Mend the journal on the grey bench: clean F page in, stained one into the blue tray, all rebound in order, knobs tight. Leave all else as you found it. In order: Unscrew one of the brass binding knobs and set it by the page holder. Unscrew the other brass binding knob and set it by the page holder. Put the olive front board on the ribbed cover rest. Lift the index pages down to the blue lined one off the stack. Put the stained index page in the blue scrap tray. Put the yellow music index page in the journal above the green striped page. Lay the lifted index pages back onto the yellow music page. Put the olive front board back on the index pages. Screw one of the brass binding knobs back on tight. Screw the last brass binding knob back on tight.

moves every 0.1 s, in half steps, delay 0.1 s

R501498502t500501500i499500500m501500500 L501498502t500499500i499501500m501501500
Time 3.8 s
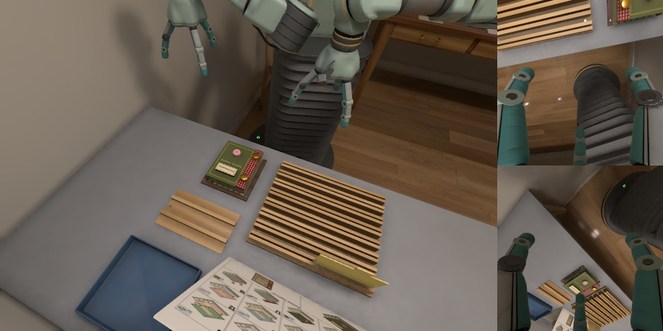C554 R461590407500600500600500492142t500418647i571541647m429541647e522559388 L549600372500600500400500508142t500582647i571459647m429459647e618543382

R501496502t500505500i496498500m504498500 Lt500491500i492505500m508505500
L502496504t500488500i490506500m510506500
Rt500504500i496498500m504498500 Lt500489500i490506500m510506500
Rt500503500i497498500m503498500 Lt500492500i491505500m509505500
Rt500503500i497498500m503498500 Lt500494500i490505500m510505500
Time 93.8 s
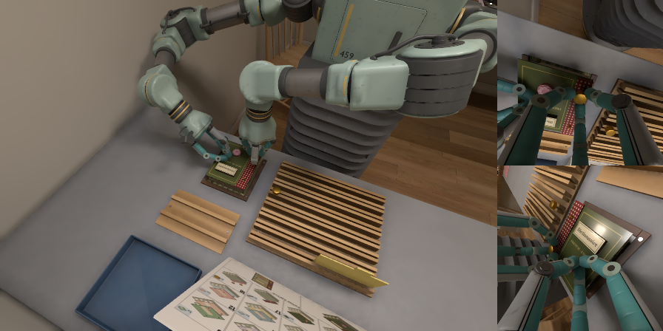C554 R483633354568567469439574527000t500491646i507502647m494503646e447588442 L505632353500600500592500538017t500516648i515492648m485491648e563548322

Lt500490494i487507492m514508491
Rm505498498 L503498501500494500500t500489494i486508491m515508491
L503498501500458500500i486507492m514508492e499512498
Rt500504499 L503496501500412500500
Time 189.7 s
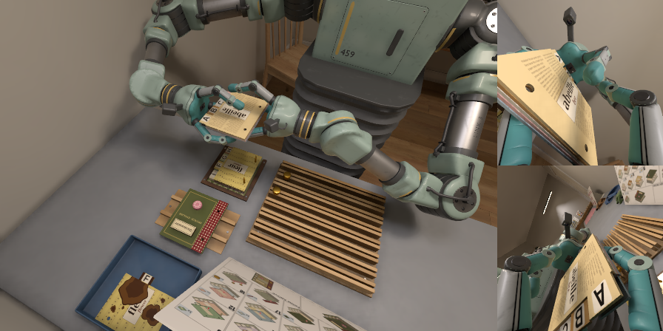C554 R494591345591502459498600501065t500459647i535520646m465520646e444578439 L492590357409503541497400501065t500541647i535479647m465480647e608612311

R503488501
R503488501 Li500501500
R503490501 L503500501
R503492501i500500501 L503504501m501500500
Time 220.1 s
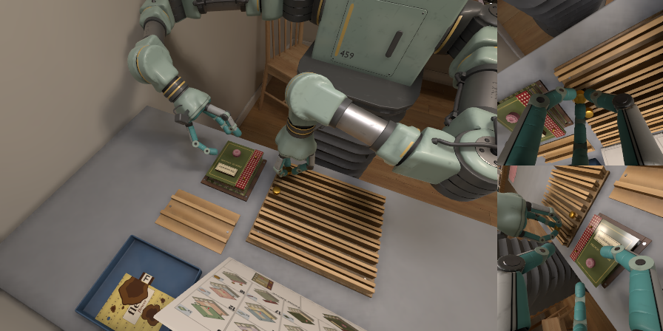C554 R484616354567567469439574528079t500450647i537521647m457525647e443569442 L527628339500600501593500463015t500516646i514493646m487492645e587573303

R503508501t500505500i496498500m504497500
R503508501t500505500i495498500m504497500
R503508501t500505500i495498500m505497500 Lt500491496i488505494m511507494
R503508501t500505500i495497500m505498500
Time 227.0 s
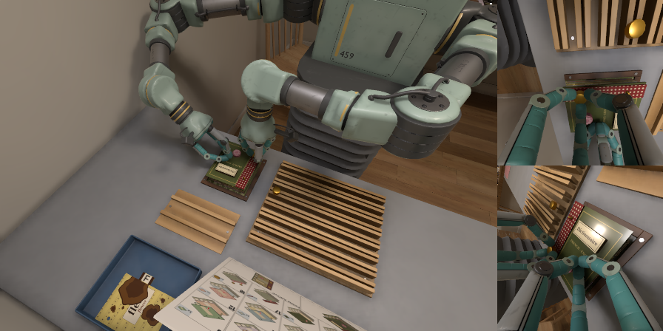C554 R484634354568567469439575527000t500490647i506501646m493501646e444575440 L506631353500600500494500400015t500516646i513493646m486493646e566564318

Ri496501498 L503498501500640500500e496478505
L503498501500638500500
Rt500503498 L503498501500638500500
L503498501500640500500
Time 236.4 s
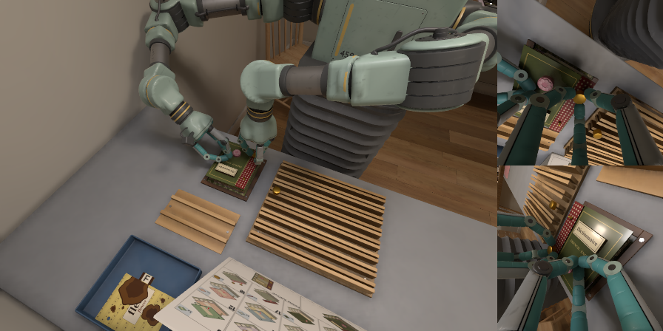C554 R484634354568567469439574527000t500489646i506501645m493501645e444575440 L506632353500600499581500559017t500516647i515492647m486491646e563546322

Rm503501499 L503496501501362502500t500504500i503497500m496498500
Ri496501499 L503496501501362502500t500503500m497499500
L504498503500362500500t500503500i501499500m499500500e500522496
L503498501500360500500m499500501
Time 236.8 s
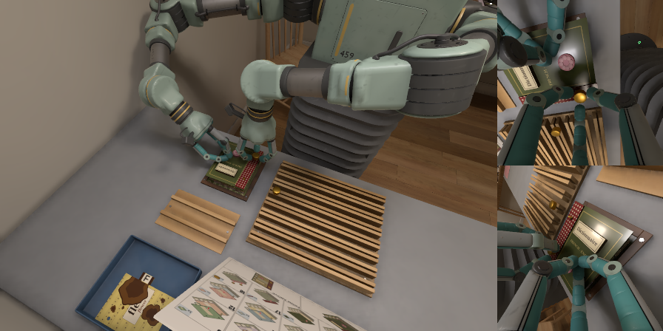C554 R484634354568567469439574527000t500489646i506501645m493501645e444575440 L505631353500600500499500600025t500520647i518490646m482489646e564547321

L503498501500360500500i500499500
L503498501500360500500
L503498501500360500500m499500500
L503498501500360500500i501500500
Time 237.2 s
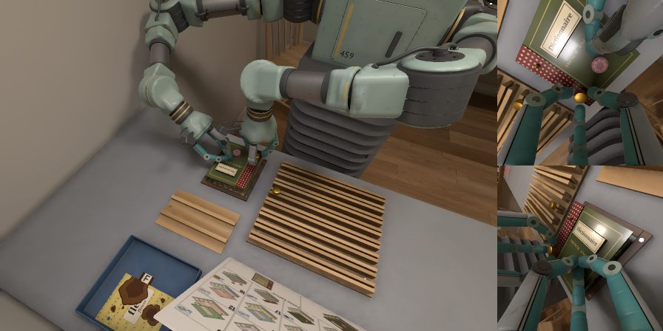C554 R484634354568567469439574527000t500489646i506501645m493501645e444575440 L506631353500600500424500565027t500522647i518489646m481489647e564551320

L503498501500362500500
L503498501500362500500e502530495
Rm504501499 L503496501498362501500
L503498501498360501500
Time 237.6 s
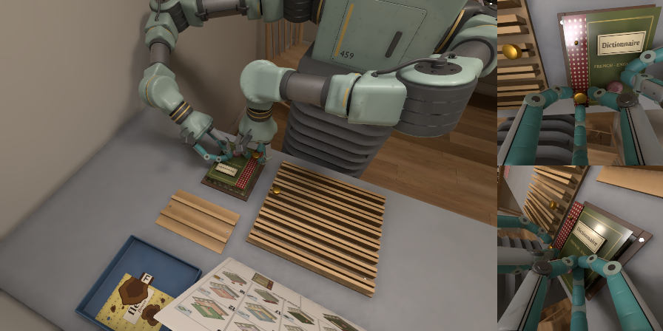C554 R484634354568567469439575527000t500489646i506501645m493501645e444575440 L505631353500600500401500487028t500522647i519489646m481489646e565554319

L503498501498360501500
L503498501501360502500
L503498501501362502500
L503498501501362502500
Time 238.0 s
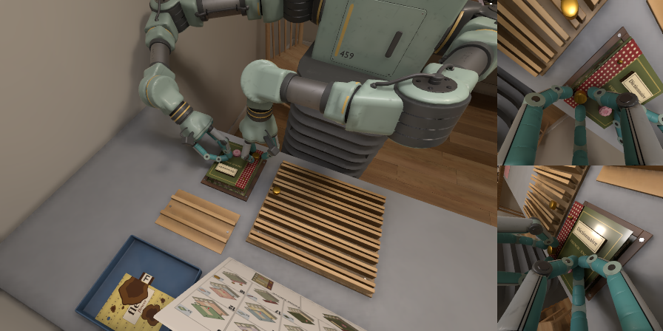C554 R484634354568567469439575527000t500489646i506501645m493501645e444575440 L505631353500600500445500417028t500522647i519489646m481489646e565559318

L503498501500362500500
Rt500504498 L503498501500360500500
L503498501500360500500e499540503
L501498502500360500500
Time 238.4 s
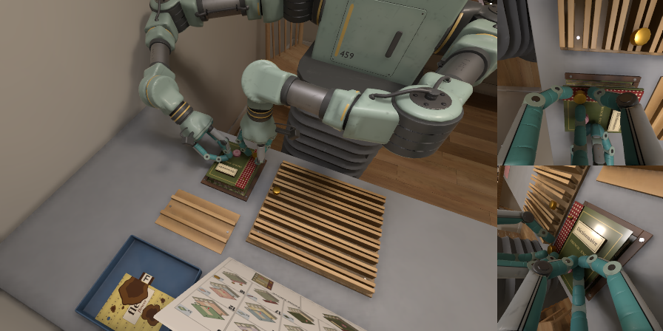C554 R484634354568567469439574527000t500489646i506501645m493501645e444575440 L506631353500600500515500401028t500522647i519489646m481489646e566564318

L503498501500362500500
L503498501500370500500
L503500501501408502500
L503502501t500496500i497502500m504502500
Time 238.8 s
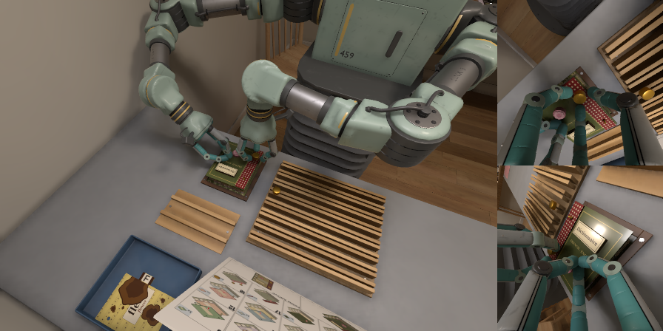C554 R484634354568567469439575527000t500490646i506501645m493501645e444575440 L506631353500600500584500446028t500522647i519489646m481489646e566571318

Lt500495500i496502500
Lt500495500m504502500
L503498501500500500500t500495500i496502500m504502500
Lt500495500i496502500m504502500
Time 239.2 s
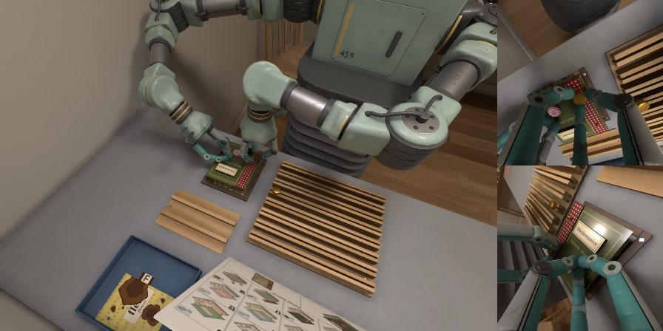C554 R484634354568567469439575527000t500490646i506501645m493501645e444575440 L506632353499600500593501464020t500517647i516491646m484491647e567573318

Lt500499500i498501500m501500500
Lt500496498i495503498m506503497
Lt500492495i490506494m511506493
L501498502500508500500t500489494i486508492m514509492
L501498502500548500500
L501496502498592501500m513508493
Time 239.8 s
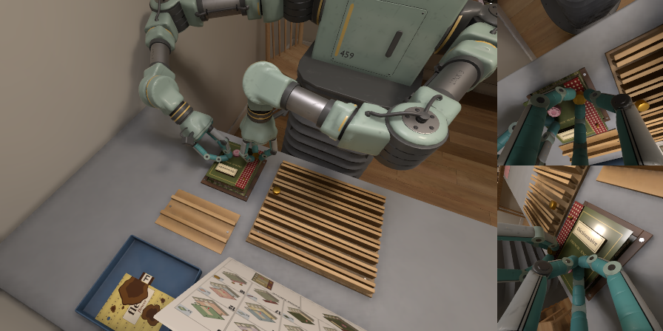C554 R484634354568567469439575527000t500490646i506501645m493501645e444575440 L506632353500600500593500464016t500515646i514492646m486492646e567573318

L503496501498626501500i488507493m514507493
L503496501500636500500m514506493
L503496501500638500500
L503496501500638500500
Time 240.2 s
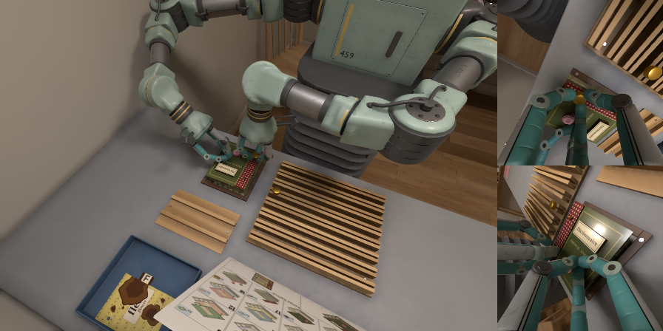C554 R484634354568567469439574527000t500490646i506501645m493501645e444575440 L505632353499600500561500421015t500515646i513492646m485493646e566567317

L503496501500640500500
L503496501499640498500
L503496501500640500500e496476505
L503496501500638500500
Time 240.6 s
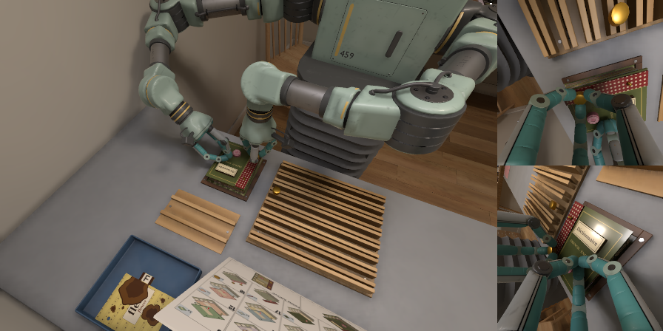C554 R484634354568567469439575527000t500490646i506501645m493501645e444575440 L505632353500600500481500402015t500515646i513492646m485493646e565561318

L503496501500638500500
L503496501498638501500
L503496501500640500500
L504496500500640500500
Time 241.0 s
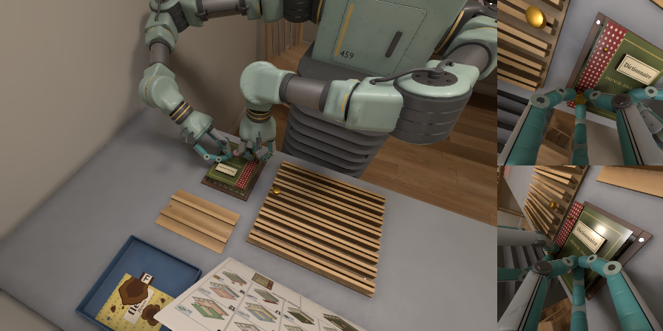C554 R484634354568567469439575527000t500490646i506501645m493501645e444575440 L505632353500600500414500449015t500515646i513492646m485493646e565556319

L504496500500640500500
L504496500500638500500
L504496500500638500500
L504496500500638500500
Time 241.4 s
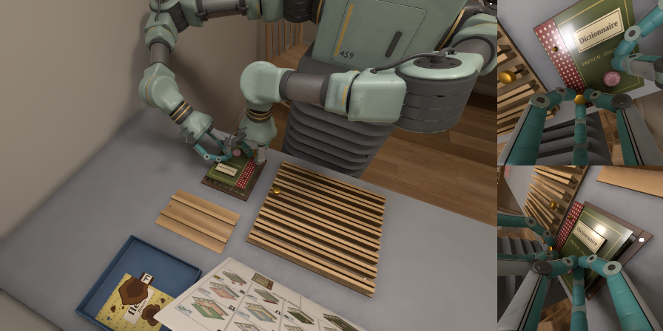C554 R484634354568567469439575527000t500490646i506501645m493501645e444575440 L505632353500600500405500531015t500515646i513492646m486493646e564552320

L504496500500640500500
L504496500500640500500
L504496500500640500500
L504496500500638500500
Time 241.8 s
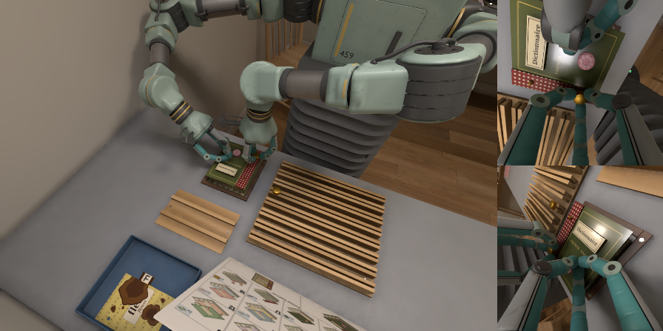C554 R484634354568567469439575527000t500490646i506501645m493501645e444575440 L505632353500600500471500596015t500515646i514493646m486493646e564549321

L504496498498640501500
L502496499498640501500e496498505
L502496499500640500500
L502498499500630500500
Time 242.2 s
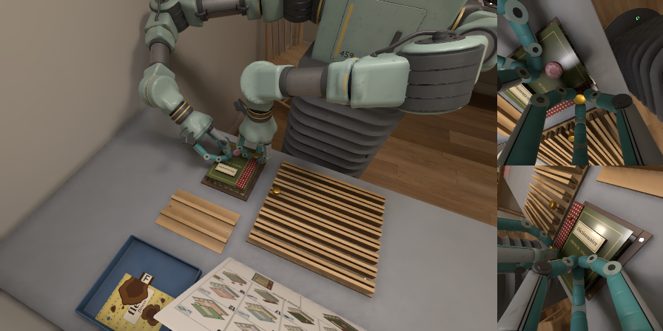C554 R484634354568567469439575527000t500490646i506501645m493501645e444575440 L505632353500600500553500585015t500515646i514493646m486493646e563546322

L502496499500592500500
hold
L503496501
hold
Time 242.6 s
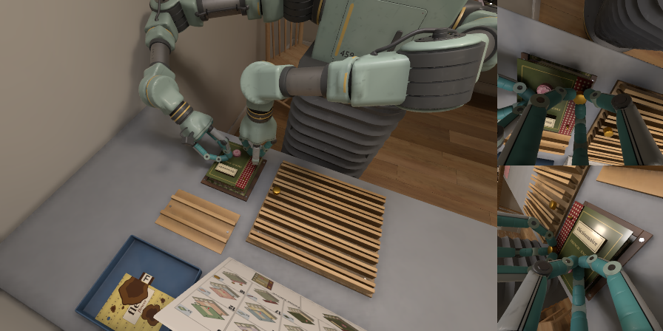C554 R484634354568567469439574527000t500490646i506501645m493501645e444575440 L505632353500600500591500541015t500515646i514493646m486493646e563546322

L503496501500500500500
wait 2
L503496501500454500500t500492497i491505496m510505495
L503494501500406500500t500497499i497502499m504502499
L502494499500370500500t500501500i500499500m499500500
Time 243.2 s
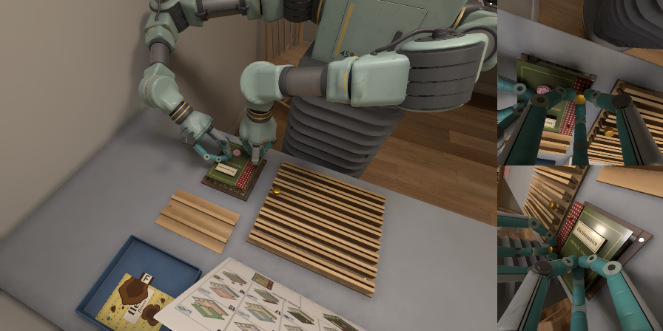C554 R484634354568567469439575527000t500490646i506501645m493501645e444575440 L505632353500600500590500544015t500515646i514493646m486492646e563546322

L502492499500362500500t500502500i501498500m498500500
L503494501500360500500t500503499i502498499m497499499
L503496501500360500500t500503499i503498499m496498499
L503498501498360501500
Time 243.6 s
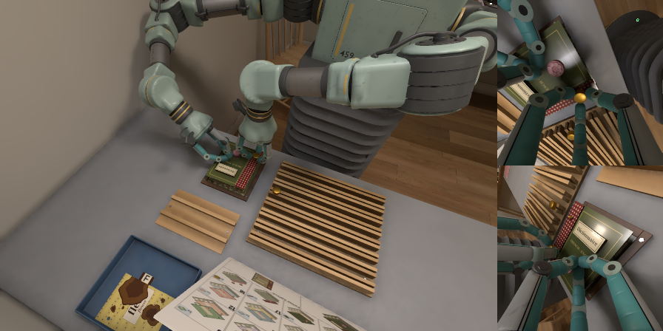C554 R484634354568567469439574527000t500490646i506501645m493501645e444575440 L505631353500600500530500595020t500518647i516491646m484492646e563547322

L503498501498362501500t500502500i502499500m498499500
L503498501498362501500t500502501i501499501m499499501e502522495
L504498503501362502500
L503498501501360502500
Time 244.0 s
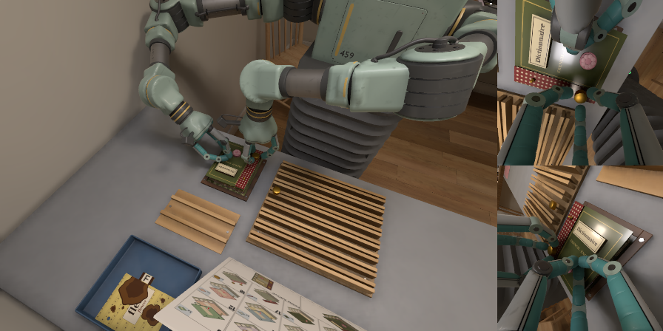C554 R484634354568567469439575527000t500490646i506501645m493501645e444575440 L505631353500600499449501586026t500521646i518490646m481490646e564549321

L503498501501360502500
L503498501500360500500
L503498501500362500500
L503496501500362500500
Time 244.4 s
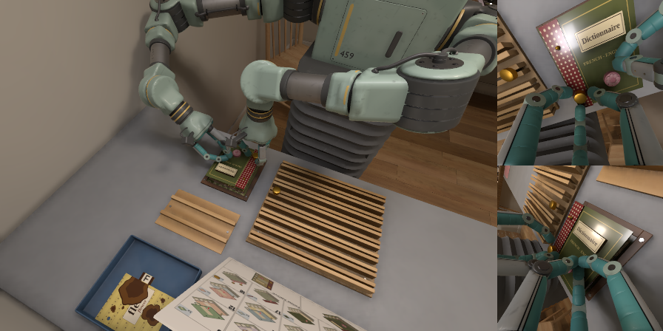C554 R484634354568567469439574527000t500490646i506501645m493501645e444575440 L505631353500600500402500518028t500522647i519489647m481489647e565553319

L503496501500360500500
L503498501500360500500
L503498501500360500500e501532497
L503498501500362500500
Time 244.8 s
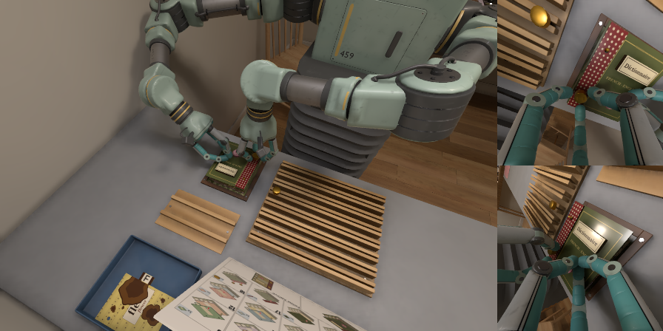C554 R484634354568567469439574527000t500490646i506501645m493501645e444575440 L505631353500600500415500447028t500522647i519489647m481489647e565556319

L503498501500362500500
L503496501500362500500
L503498501500360500500
L503498501498360501500e503540501
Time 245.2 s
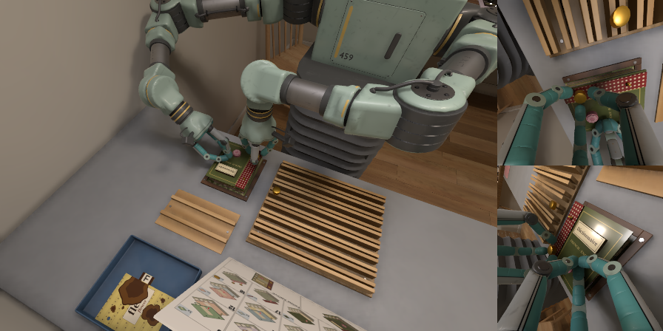C554 R484634354568567469439574527000t500490646i506501645m493501645e444575440 L506631353500600500494500400028t500522647i519489647m481489647e566562318

L503498501498360501500
L503498501500362500500
Rt500504499m504501499 L503502501501370502500
L503502501501408502500
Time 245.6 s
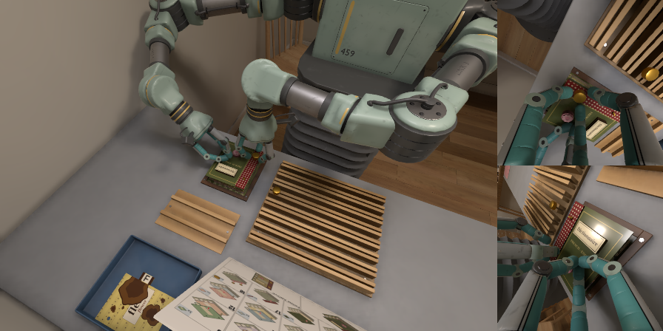C554 R484634354568567469439574527000t500490646i506501645m493501645e444574440 L505631353500600500571500430027t500522647i519489647m481489647e566568318

L503500501t500495500i496502500m504502500
L503500501500486500500t500494500m505502500
Lt500494500i496502500m505503500
Lt500494500i496502500m505503500
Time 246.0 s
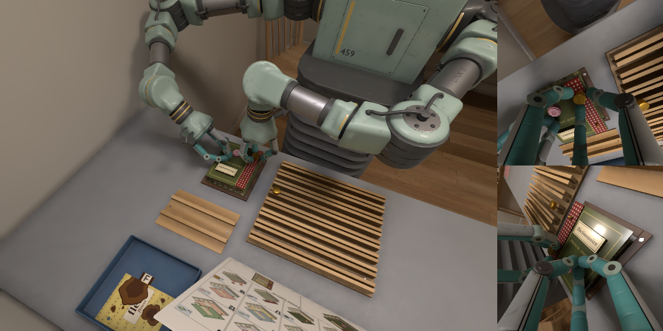C554 R484634354568567469439575527000t500490647i506501645m493501645e444574440 L506632353499600500593500464022t500518647i517491647m483490647e567572318

Lt500498500i499500500m501501500
Lt500495497i494503497m506503496
Lt500491495i489506494m511506493
Lt500489494i486508492m515508492
L501498502500508500500
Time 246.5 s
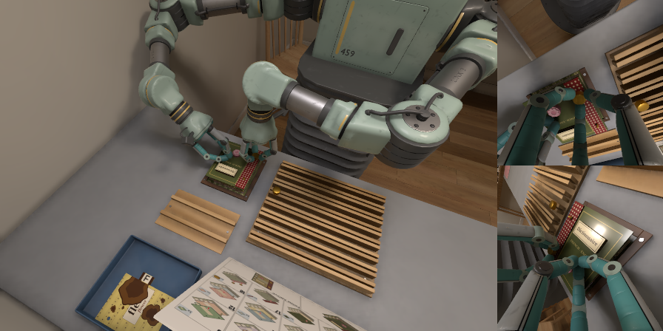C554 R484634354568567469439575527000t500490647i506501645m493501645e444574440 L506632353500600500593500464016t500515646i515492646m486492646e567572318

L501498502500548500500m514507493
L503496501500594500500
L503496501500626500500
L503498501500636500500
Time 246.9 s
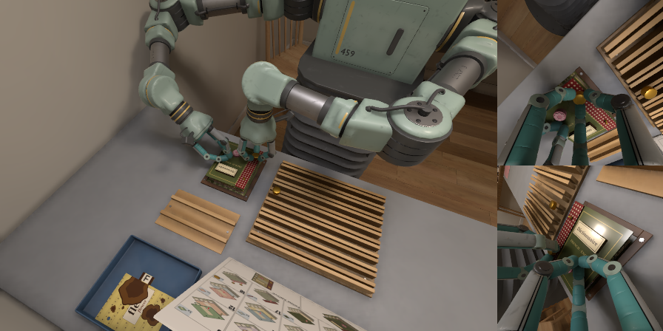C554 R484634354568567469439574527000t500490647i506501645m493501645e444574440 L506632353500600500576500435015t500515646i514492646m486492646e566570318

L503498501500638500500
L503496501500640500500
L503496501500640500500
L503498501500638500500
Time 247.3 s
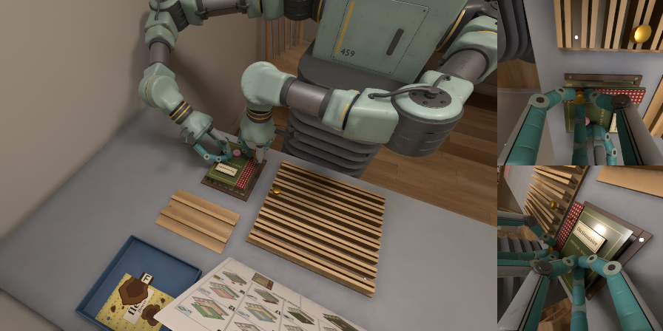C554 R484634354568567469439575527000t500490647i506501645m493501645e444574440 L505632353500600500512500401015t500515646i514492646m486492646e566563318

L503498501500638500500
L503498501500638500500e497480506
L503496501500640500500
L504498503500640500500
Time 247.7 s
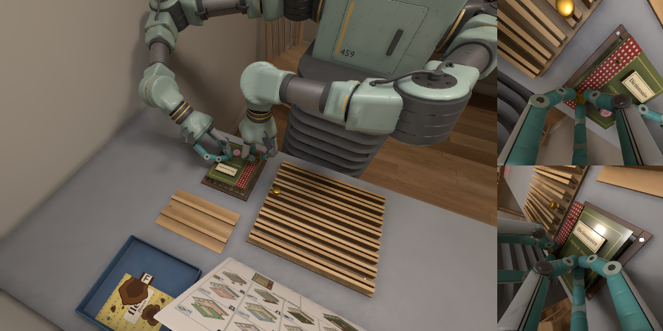C554 R484634354568567469439575527000t500490647i506501645m493501645e444574440 L505632353500600500426500432015t500515646i514492646m486492646e565558318

L504496500500640500500
L504498500500638500500
L504496500500638500500
L504496500498638501500
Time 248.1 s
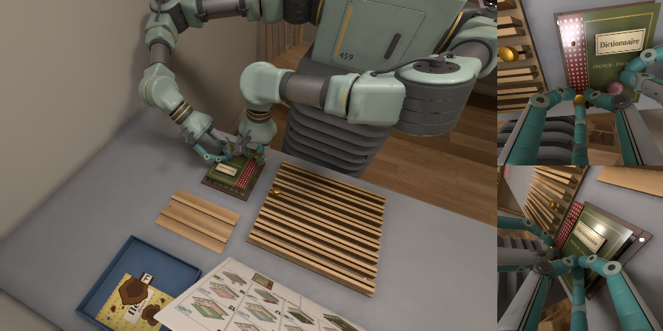C554 R484634354568567469439575527000t500490647i506501645m493501645e444575440 L505632353500600500400500500015t500515646i514492646m486492646e564554319

L504498500498640501500
L504498498500640500500
L504498498500640500500
L504496498500638500500
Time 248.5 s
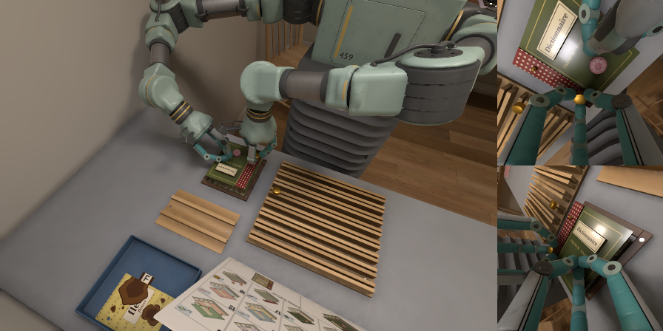C554 R484634354568567469439575527000t500490647i506501645m493501645e444575440 L505632353500600500442500582015t500515646i514492646m486492646e564550321

L504496498500638500500
L504498498500640500500
L502498499500640500500
L502496499498640501500
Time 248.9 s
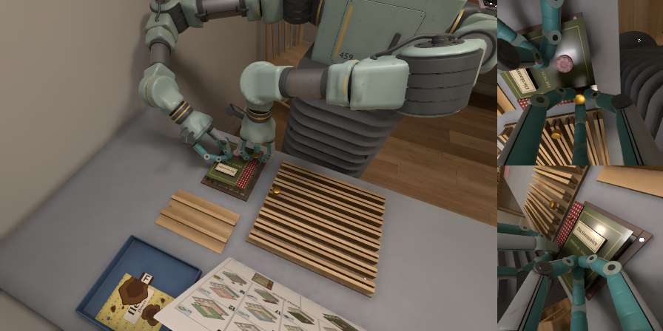C554 R484634354568567469439575527000t500490647i506501645m493501645e444575440 L505632353500600500523500597015t500515646i514492646m486492646e563548322

L502496499498638501500
L502498499498630501500
L502498499500592500500
hold
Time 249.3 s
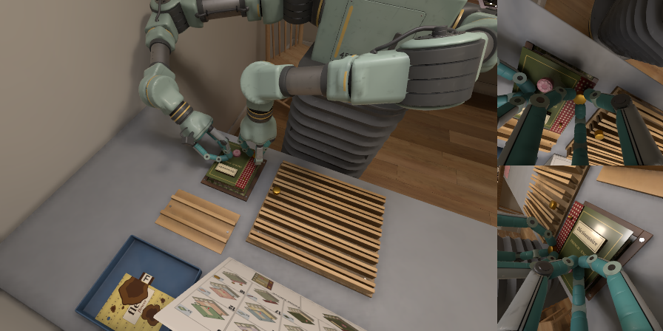C554 R484634354568567469439574527000t500490647i506501645m493501645e444575440 L505632353500600500587501550015t500515646i514492646m486492646e563545323

L502496499500514500500
Lt500493497i492504496m510503495
hold
Rt500503498 Lt500491496i490505495m511504494
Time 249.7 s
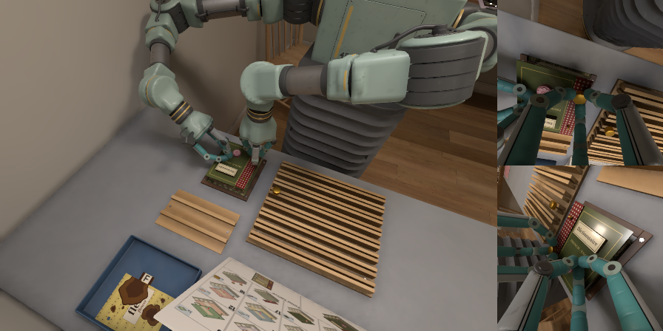C554 R484634354568567469439575527000t500490647i506501645m493501645e444575440 L506632353500600500592500539016t500515646i515492646m486492646e563545323

Ri497501499 L503496501500478500500t500495498i494503497m506503497
L503496501500436500500t500499500i499500500m500501500
L503494501500394500500t500501500i501499500m498500500
L503494501501372502500t500503500i502498500m497499500
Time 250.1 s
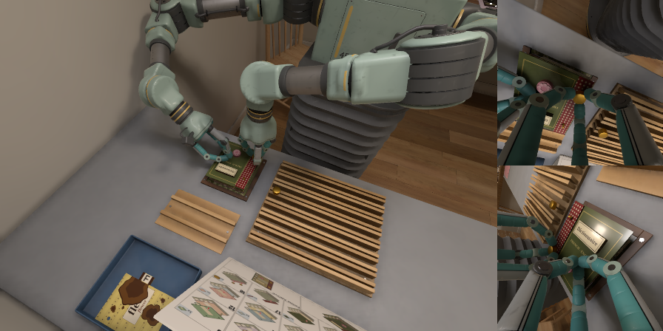C554 R484634354568567469439575527000t500489646i506501645m493501645e444575440 L506632353500600500582500557018t500516647i516492646m486491646e563545323

L503494501501366502500t500504500i503498500m496499500
L503496501500366500500m497498500
L503498501500364500500t500503500i501499500
L501498502500364500500m498499500
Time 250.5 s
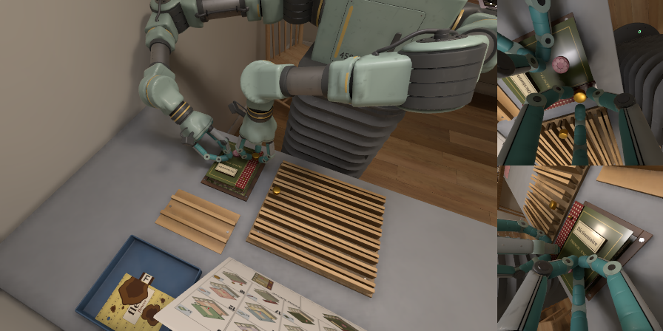C554 R484634354568567469439574527000t500489646i506501645m493501645e444575440 L505631353500600500515500599025t500520647i518490647m482490646e563546322

L503498501500364500500i500499500
Rt500504498 L503498501500366500500
L503498501500366500500t500501500i501499500
L503498501500366500500e500520496
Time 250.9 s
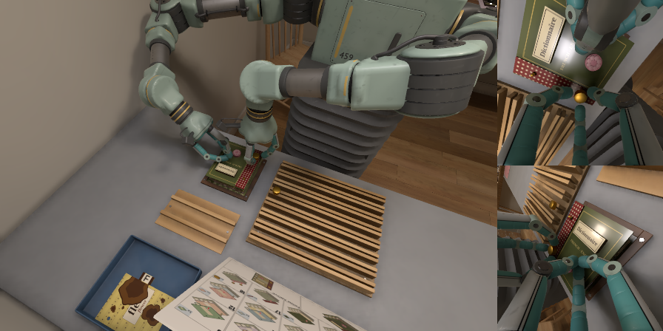C554 R484634354568567469439575527000t500489646i506501645m493501645e444575440 L505631353500600500446500584027t500521647i518489646m481489646e564548322

L503498501498364501500
L503498501498364501500
L503498501498364501500
L503496501501364502500
